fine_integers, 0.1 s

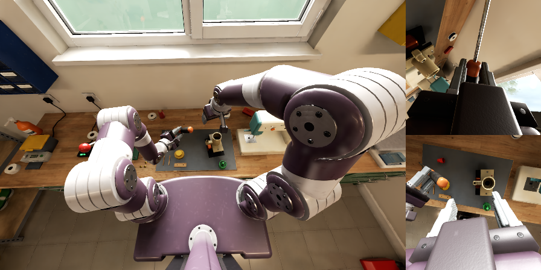R 394 -51 398, 32 12 -94, 35 -94 0, 69. L 431 120 237, 82 -45 -35, 52 35 78, 27. Base. Camera 10 -1 889, 52 -1 -86, -2 -100 0
39392,-5109,39818,-29871,-5368,-5327,6900,43108,11999,23709,13119,14295,3201,2719,0,0,0

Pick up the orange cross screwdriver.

39544,1263,39174,-29016,-7409,-5203,6500,43164,10908,24572,11828,13980,-2,0,-5,5,3
